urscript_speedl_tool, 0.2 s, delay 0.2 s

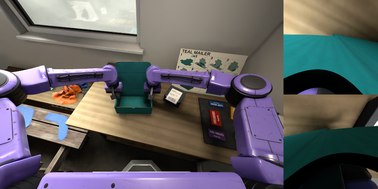R 61 545 407, 0 100 9, 100 0 0, 9. L -159 547 409, 0 100 8, 100 0 0, 9. Base. Head 0 52. Camera 635, 0 79 61, 100 0 0

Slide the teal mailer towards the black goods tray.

speedl(in_tool([-0.005, 0.042, 0.040, 0.01, -0.02, -0.02]), a=5) # right
rq_move(233) # right
speedl(in_tool([-0.008, 0.041, 0.043, 0.00, 0.00, 0.00]), a=5) # left
rq_move(233) # left
set_base([0.000, 0.000, 0.00])
set_head([0.00, 0.00])
